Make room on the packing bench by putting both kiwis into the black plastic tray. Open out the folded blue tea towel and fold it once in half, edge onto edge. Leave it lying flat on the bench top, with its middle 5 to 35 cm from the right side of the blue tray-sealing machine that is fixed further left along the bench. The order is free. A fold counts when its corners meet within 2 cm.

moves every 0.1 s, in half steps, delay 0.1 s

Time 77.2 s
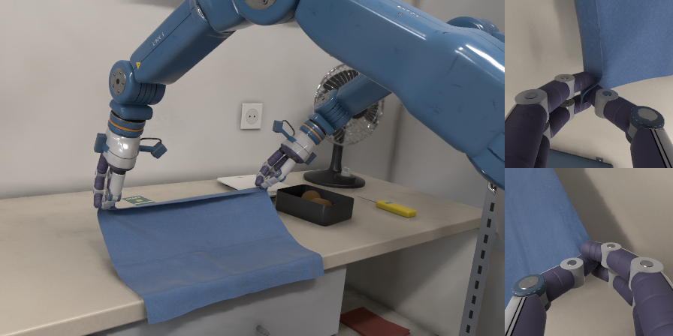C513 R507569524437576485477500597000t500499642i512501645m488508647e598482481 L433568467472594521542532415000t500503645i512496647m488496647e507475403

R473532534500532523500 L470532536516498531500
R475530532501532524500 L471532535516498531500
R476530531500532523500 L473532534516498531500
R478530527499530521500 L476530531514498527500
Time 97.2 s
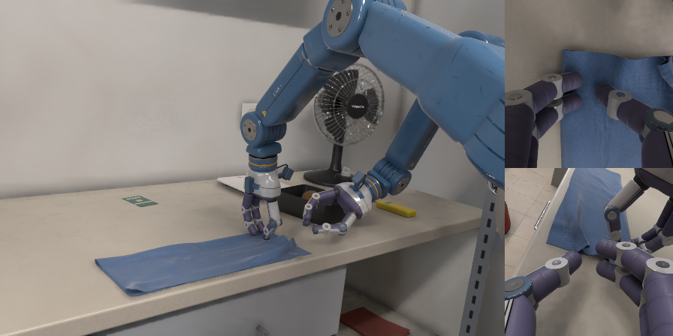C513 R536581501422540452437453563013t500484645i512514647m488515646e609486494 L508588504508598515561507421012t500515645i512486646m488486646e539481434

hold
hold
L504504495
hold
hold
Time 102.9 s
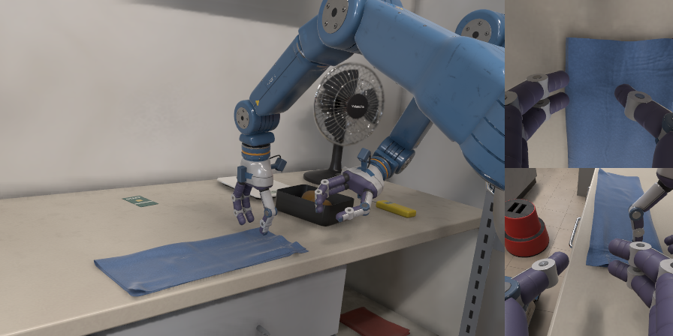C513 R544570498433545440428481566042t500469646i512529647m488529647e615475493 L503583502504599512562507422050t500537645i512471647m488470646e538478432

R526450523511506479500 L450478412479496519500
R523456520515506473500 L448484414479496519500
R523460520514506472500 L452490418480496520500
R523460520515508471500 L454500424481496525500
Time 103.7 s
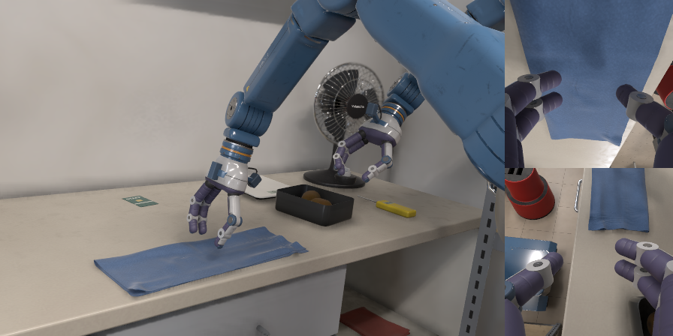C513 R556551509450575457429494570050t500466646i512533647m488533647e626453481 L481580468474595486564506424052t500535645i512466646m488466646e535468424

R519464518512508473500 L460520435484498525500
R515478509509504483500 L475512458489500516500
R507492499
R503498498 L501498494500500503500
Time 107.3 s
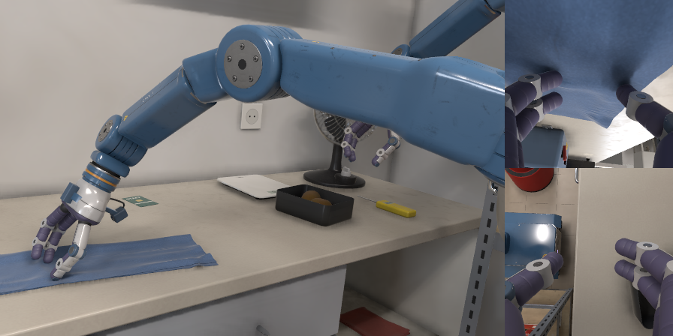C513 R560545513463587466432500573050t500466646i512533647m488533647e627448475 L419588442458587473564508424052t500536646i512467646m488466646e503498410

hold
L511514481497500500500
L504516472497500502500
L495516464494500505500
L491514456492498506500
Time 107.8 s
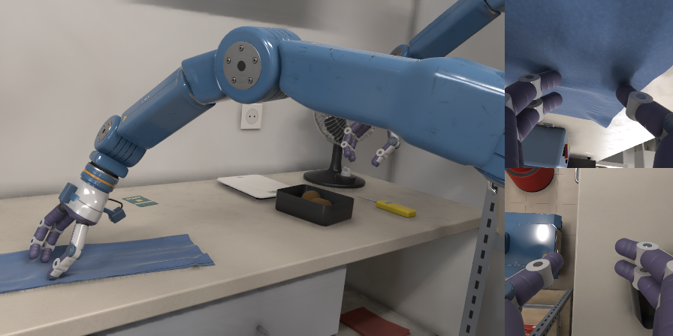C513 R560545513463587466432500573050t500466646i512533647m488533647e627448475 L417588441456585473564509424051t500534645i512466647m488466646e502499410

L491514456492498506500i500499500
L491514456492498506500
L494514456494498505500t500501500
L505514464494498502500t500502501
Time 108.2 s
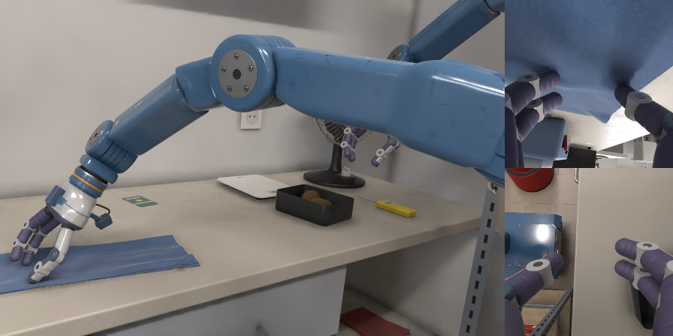C513 R560545513463587466432500573050t500466646i512533647m488533647e627448475 L411588436451582469564510424051t500533645i512465647m488466646e501503408

Li500501500
Lt500503501
hold
hold
L521488481499500498500t500503501i500502500
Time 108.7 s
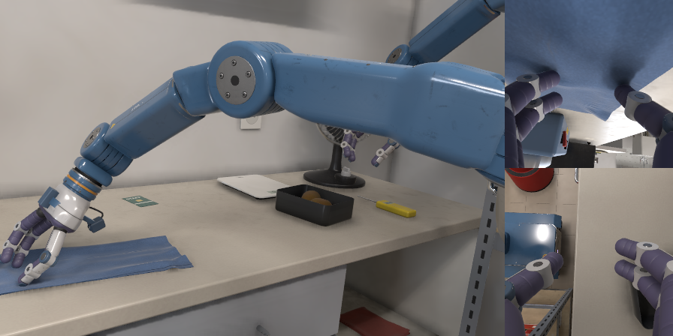C513 R560545513463587466432500573050t500466646i512533647m488533647e627448475 L410588435450581468564509424051t500534646i512465647m488466646e501503409

L528462484500500497500t500504501
L539434485505502491500t500501500i500501500
L557424482510502480500t500499499
L570422479514502472500
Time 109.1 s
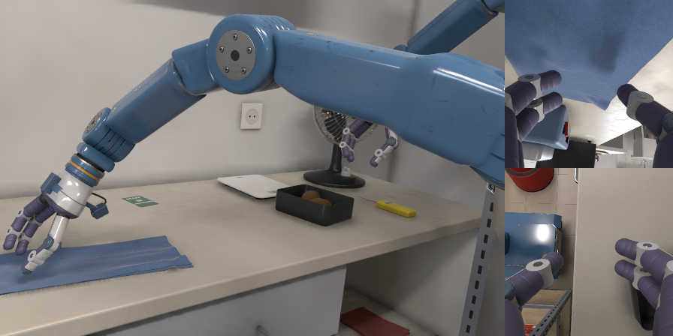C513 R560545513464587466432500573050t500466646i512533647m488533647e627448475 L412580435452582471564510424053t500537646i512466647m488466646e502492406

L576426477516504465500
L574426478516504465500
L568422480516502465500
L567420481516502465500
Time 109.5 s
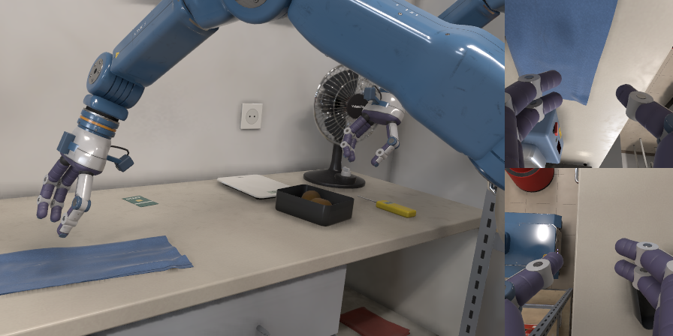C513 R560545513464587466432500573050t500466646i512533647m488533647e627448475 L427564433471594483562505422052t500535645i512466647m488466646e504472393

L563426484515502468500
L542452485508500478500
L516482488503500490500
hold
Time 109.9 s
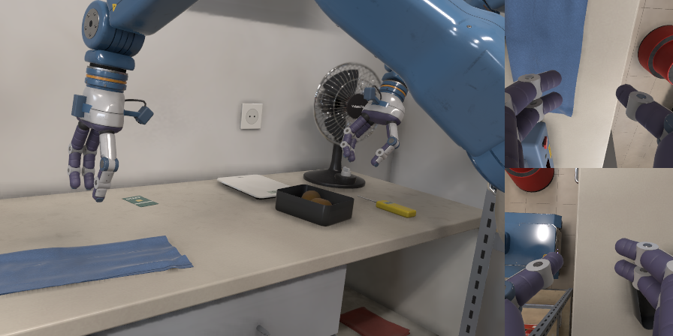C513 R560545513464587466432500573050t500466646i512533647m488533647e627448475 L439550432491599493561500421052t500535645i512466647m488466646e506463383

hold
hold
hold
hold
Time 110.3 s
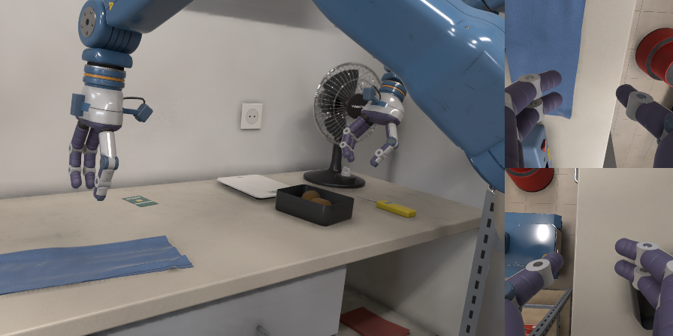C513 R560545513464587466432500573050t500466646i512533647m488533647e627448475 L439550432492599493561500421052t500535645i512466647m488466646e506463382

L505496494
hold
hold
hold
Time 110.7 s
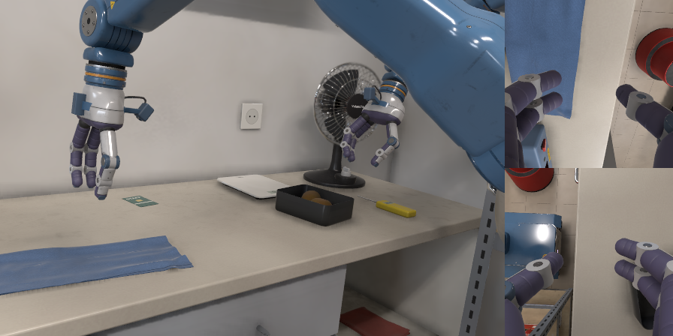C513 R560545513464587466432500573050t500466646i512533647m488533647e627448475 L439550432492599493561500421052t500535645i512466647m488466646e506463383

hold
hold
hold
hold
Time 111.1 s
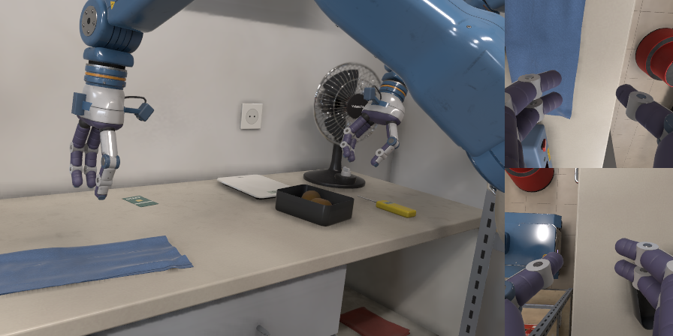C513 R560545513464587466432500573050t500466646i512533647m488533647e627448475 L439550432492599493561500421052t500535645i512466647m488466646e506463383

hold
hold
hold
hold
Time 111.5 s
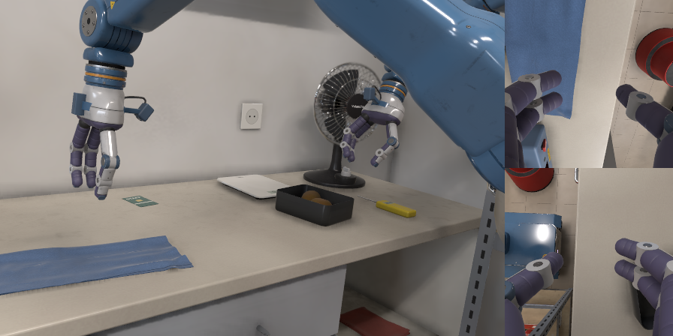C513 R560545513464587466432500573050t500466646i512533647m488533647e627448475 L439550432492599493561500421052t500535645i512466647m488466646e506463383

hold
hold
hold
hold
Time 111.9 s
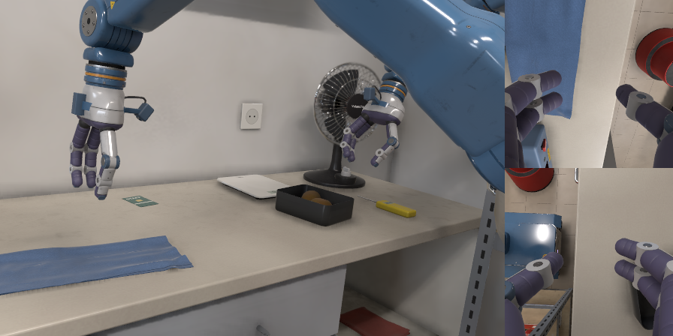C513 R560545513464587466432500573050t500466646i512533647m488533647e627448475 L439550432492599493561500421052t500535645i512466647m488466646e506463383

done
